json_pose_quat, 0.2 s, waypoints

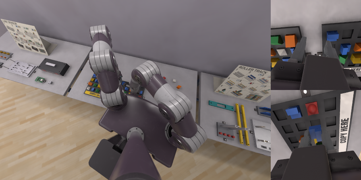R 226 161 79, 1 1 -100, -98 -20 -1, 29. L 287 379 72, 1 0 -100, -6 -100 0, 48. Base. Camera -9 30 886, 32 17 -93, 47 -88 0
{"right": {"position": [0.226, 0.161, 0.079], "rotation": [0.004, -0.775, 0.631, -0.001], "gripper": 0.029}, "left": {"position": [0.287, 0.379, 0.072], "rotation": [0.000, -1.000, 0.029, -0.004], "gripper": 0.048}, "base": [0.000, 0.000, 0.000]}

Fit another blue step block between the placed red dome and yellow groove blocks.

{"right": {"position": [0.226, 0.162, 0.052], "gripper": 0.017}, "left": {"rotation": [0.000, -1.000, 0.024, -0.002]}, "base": [0.000, 0.000, -0.001]}
